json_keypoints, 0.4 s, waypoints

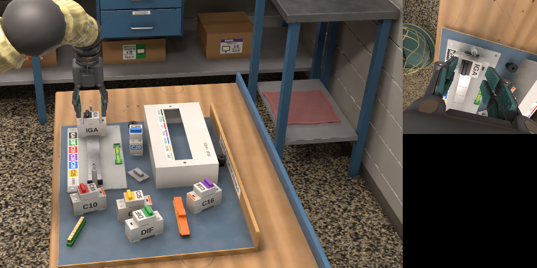R 714 22 117, 0 -1 -100, 94 -33 1, 57. Camera 259 -1454 1050, 40 73 -55, 89 -46 4
{"arm": {"points": [713.9, 23.5, 237.0, 678.3, 35.0, 116.7, 750.5, 9.8, 117.3]}}

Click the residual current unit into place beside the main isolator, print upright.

{"arm": {"points": [709.4, -49.6, 249.5, 680.1, -20.0, 129.1, 739.2, -81.9, 129.9]}}
